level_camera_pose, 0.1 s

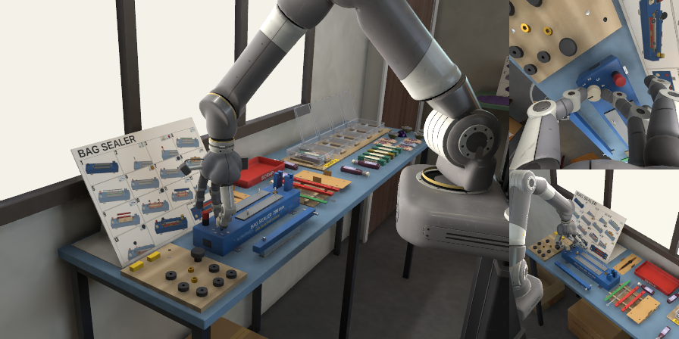R -70 513 1077, -1 100 2, -36 -2 93, 20, tips 0 -23 174, 30 95 176, 0 20 177, -30 104 173. Base. Camera 595, 1 34 94, 100 -3 0
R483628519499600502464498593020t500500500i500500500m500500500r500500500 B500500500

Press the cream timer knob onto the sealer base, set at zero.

R483628519499600502464498593005t500528488i500501500m500458477r500504497
